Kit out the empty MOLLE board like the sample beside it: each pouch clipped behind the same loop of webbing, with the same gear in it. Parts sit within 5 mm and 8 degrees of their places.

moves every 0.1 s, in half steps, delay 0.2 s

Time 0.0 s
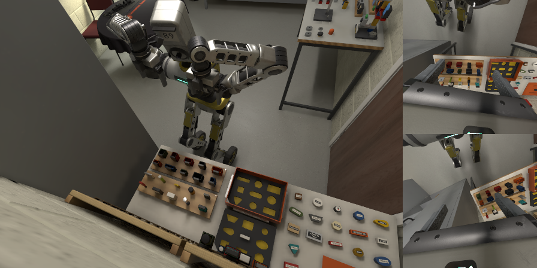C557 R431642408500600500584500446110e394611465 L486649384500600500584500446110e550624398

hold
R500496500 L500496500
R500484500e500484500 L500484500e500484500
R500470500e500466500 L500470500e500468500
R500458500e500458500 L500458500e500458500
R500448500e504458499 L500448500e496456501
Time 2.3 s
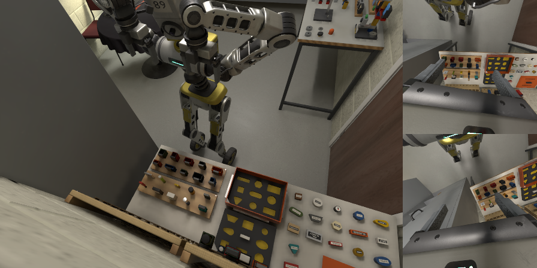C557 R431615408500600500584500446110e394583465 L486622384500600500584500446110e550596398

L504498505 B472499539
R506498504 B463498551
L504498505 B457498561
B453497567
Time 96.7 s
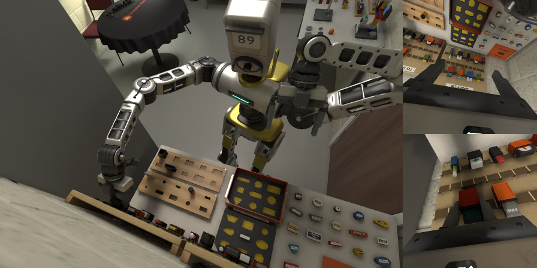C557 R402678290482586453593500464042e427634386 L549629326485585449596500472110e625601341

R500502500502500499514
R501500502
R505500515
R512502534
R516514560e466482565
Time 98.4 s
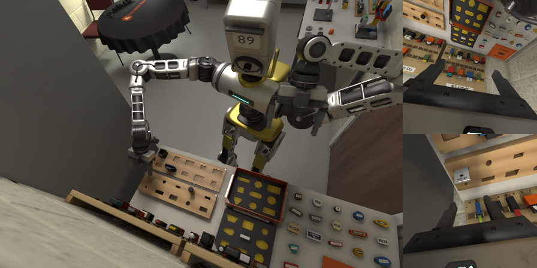C557 R405714333482587453593500464062e412643427 L549629326485585449596500472110e625601341

R498540507
R499520503
R500506500
hold
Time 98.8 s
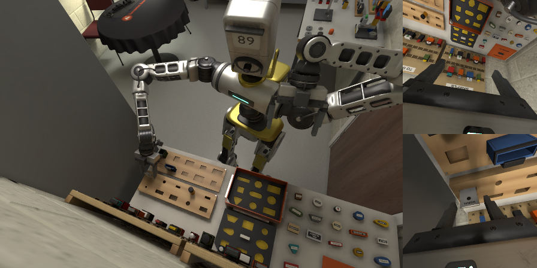C557 R404728337482587453593500464062e412648427 L549629326485585449596500472110e625601341

hold
R500500500500500500475
hold
hold
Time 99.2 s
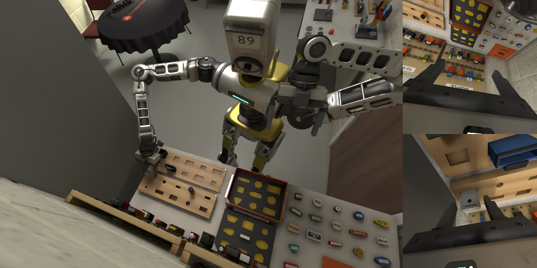C557 R404728337482587453593500464062e412649427 L549629326485585449596500472110e625601341

hold
R500496500
R500472500
R500444500
R500418500
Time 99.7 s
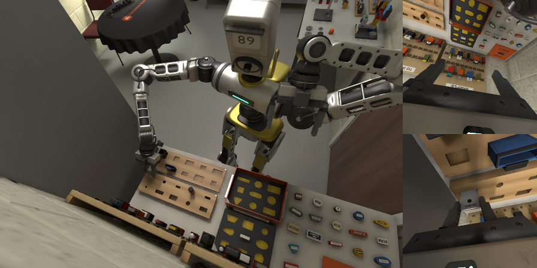C557 R404728337482587453593500464043e412649427 L549629326485585449596500472110e625601341

R510406503
R538426516
R568460529e504480528
R583498536e503490520
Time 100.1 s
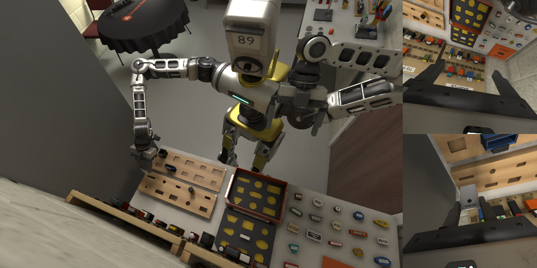C557 R405712337482587453593500464043e413643431 L549629326485585449596500472110e625601341

R588524536
R573532531
R553530523
R528518513
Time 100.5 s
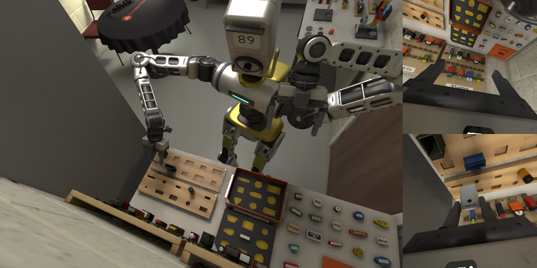C557 R422709344481586453593500464043e413641436 L549629326485585449596500472110e625601341

hold
hold
hold
hold
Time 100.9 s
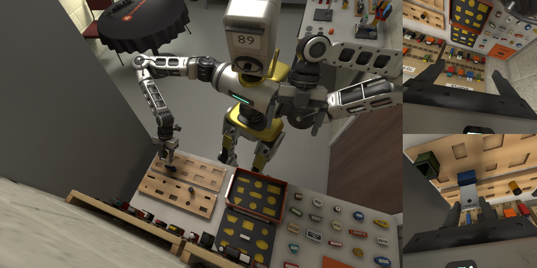C557 R430713347482587454593500464043e413643436 L549629326485585449596500472110e625601341

R500512500
R500528500
R500550500
R500564500
R502552499
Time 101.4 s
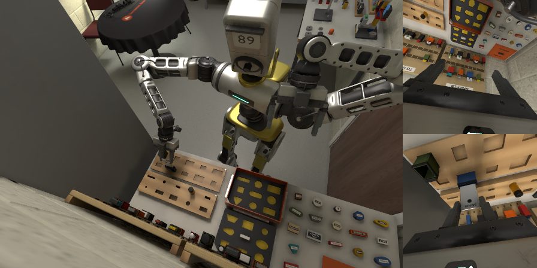C557 R429716347482587453593500464043e413644435 L549629326485585449596500472110e625601341

R500530500
R500512500
hold
hold
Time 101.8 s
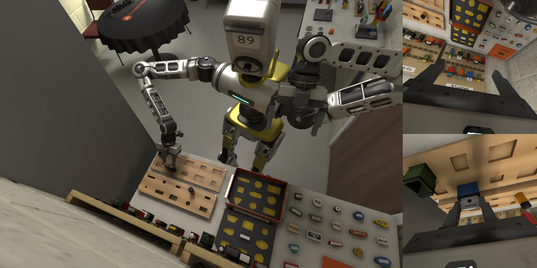C557 R430727347482587453593500464043e412649433 L549629326485585449596500472110e625601341

R500500500500500500523
R501504502
R501508502
R501514502
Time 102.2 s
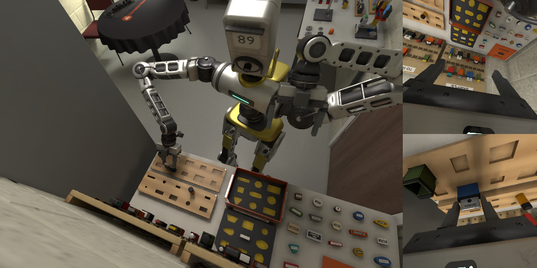C557 R430727347482587453593500464063e412649432 L549629326485585449596500472110e625601341

R501528502
R501540504
R501528502
hold
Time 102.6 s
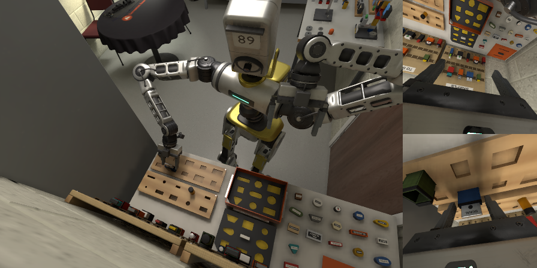C557 R430732348482587454593500464066e412651432 L549629326485585449596500472110e625601341

hold
hold
R500500500500500500480
hold
hold
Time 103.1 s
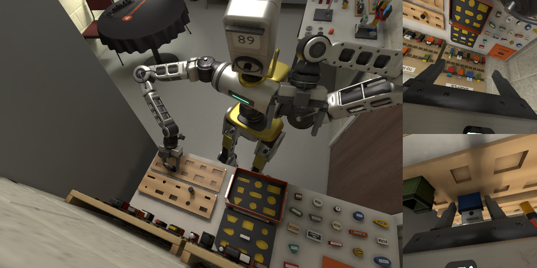C557 R430735348482587453593500464066e412653431 L549629326485585449596500472110e625601341

hold
R500486500
R500462500e498476507
R501436491e501462504
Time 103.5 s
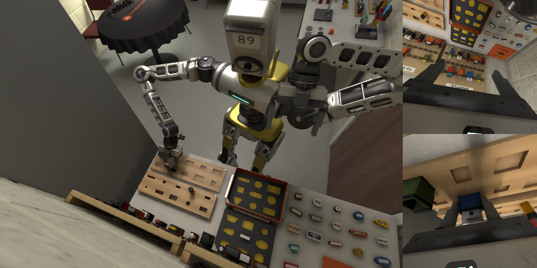C557 R430734348482587454593500464052e412653431 L549629326485585449596500472110e625601341

R503418480e502456495
R506412464
R509416448
R510426435
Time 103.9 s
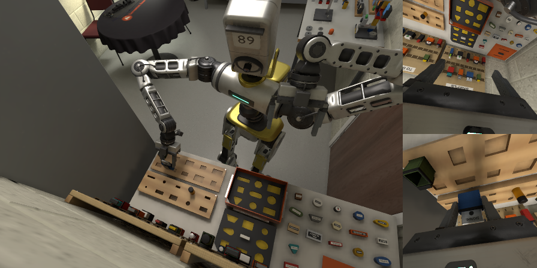C557 R430719345482587453593500464052e412646432 L549629326485585449596500472110e625601341

R511434424
R511442419
R512446417
R512446417
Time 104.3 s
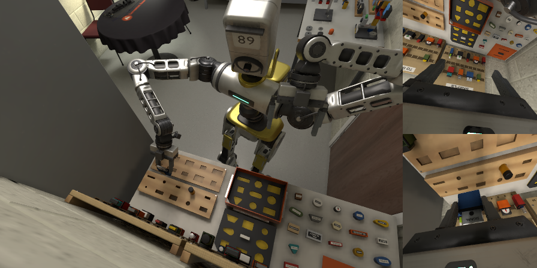C557 R433703330482587454593500464052e414638421 L549629326485585449596500472110e625601341

R512446417
R512446417e530474431
R512446415e535478432
R512446415e539484433
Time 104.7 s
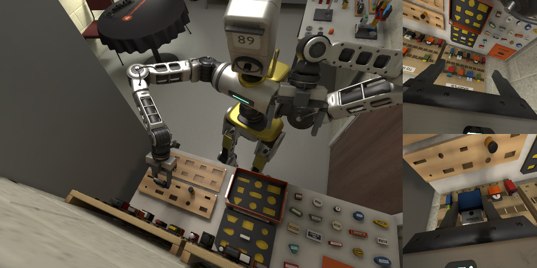C557 R435691311482587454593500464052e418632405 L549629326485585449596500472110e625601341

R512446417e544488433
R510444417e548490434
R507442419
R502446429
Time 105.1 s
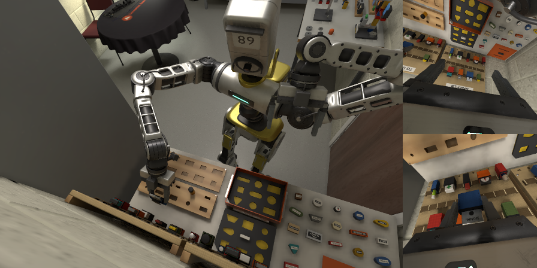C557 R438679292482587454593500464052e427628389 L549629326485585449596500472110e625601341

R497452446
R497466467
R497484486
hold
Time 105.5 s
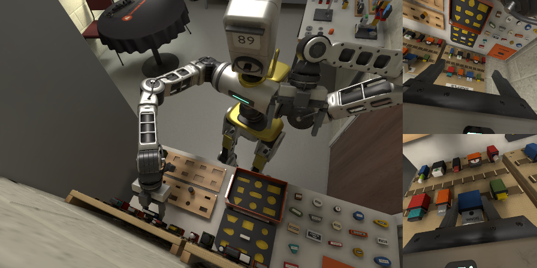C557 R439668278482587454593500464052e439627376 L549629326485585449596500472110e625601341

R498500501
hold
R496502495
R493504486
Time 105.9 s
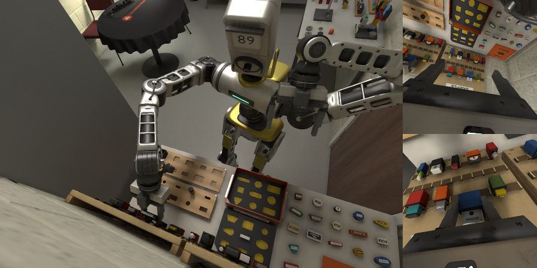C557 R439667278482587453593500464052e441627374 L549629326485585449596500472110e625601341

R493512486
R497520492
R499534496
R497544499
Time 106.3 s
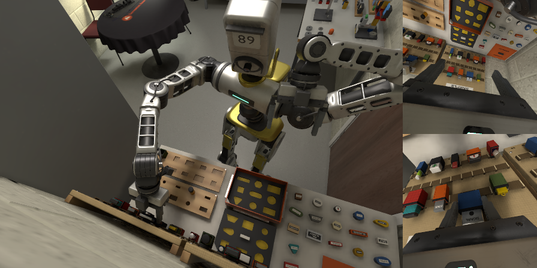C557 R438668276482587454593500464052e442628373 L549629327485585449596500472110e625601341

R498544501
R501538502
R501528502
hold
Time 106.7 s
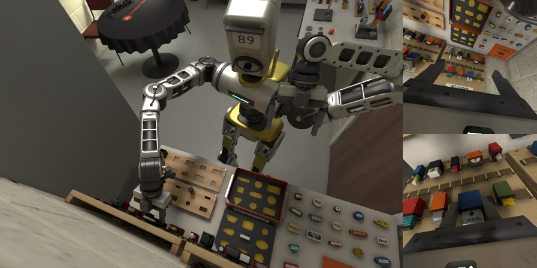C557 R438677276482587453593500464053e440631373 L549629326485585449596500472110e625601341

hold
hold
R501504502502500499514
R501504504
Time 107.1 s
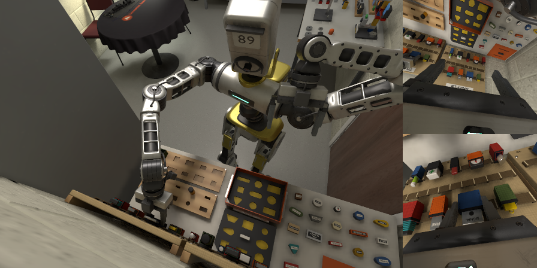C557 R438678276481586453593500464052e439632373 L549629326485585449596500472110e625601341

R505502515
R511504530
R522518548
R529536562500500500476
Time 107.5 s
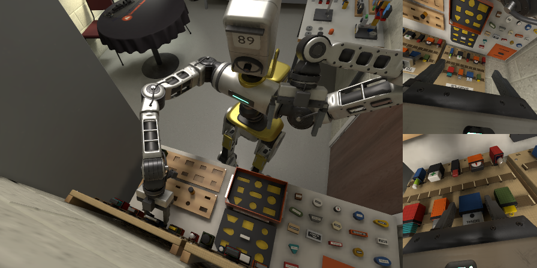C557 R439679278482586453593500464066e438632375 L549629326485585449596500472110e625601341

R532552565
R533562562
R534570558499500498500e479506525
R533574556e482512519
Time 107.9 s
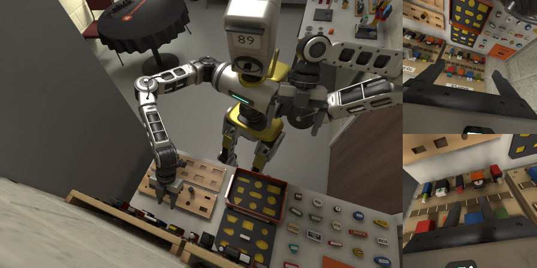C557 R445688291481586453593500464042e431631383 L549629326485585449596500472110e625601341

R531574555498500501500
R530578553
R529578551
R528578547500500500500
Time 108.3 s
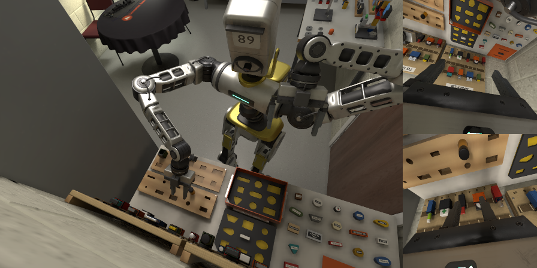C557 R452704304481585452593500464042e426634388 L549629326485585449596500472110e625601340

R523576541498500501500
R520570531
R511554519
R505536509
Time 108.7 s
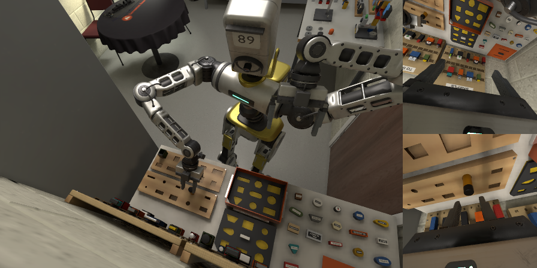C557 R457720313481585451593500464042e424642388 L549629326485585449596500472110e625601340

R501518502
R500506500
hold
hold
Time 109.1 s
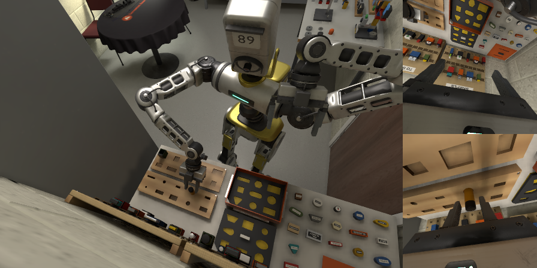C557 R459728315481585451593500464042e424648388 L549629326485585449596500472110e625601340

hold
R500498500500500500475
hold
R500500500
hold
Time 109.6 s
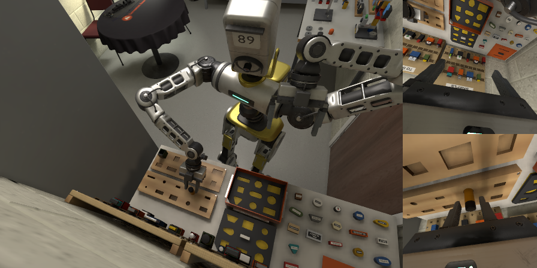C557 R459728315481585451593500464042e424648388 L549629326485585449596500472110e625601340

hold
hold
R500494500
R500472500
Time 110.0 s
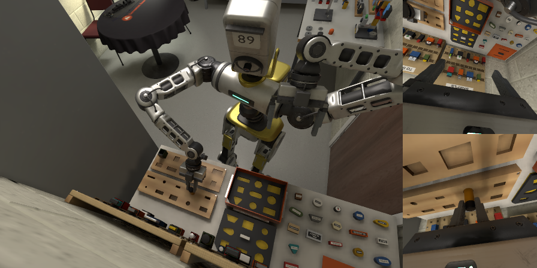C557 R459728315481585451593500464023e424648388 L549629326485585449596500472110e625601341

R500444500
R498418501
R494408506e496436525
R480420526
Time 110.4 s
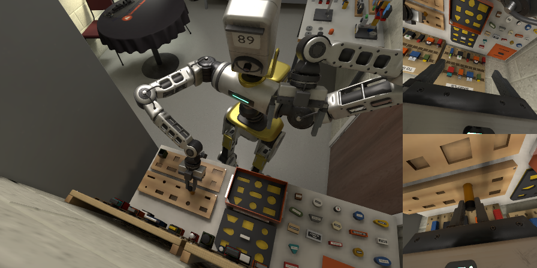C557 R459722315481585451593500464023e424644389 L549629326485585449596500472110e625601341

R462442548
R447474566
R440502575
R439514578
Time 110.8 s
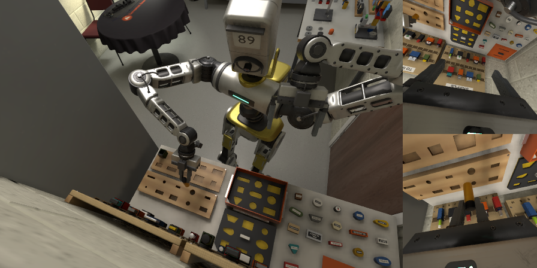C557 R454705321481585451593500464023e420632399 L549629326485585449596500472110e625601340

R441514577
R441514577e490514606
R441516577e497522610
R441516577e504542618
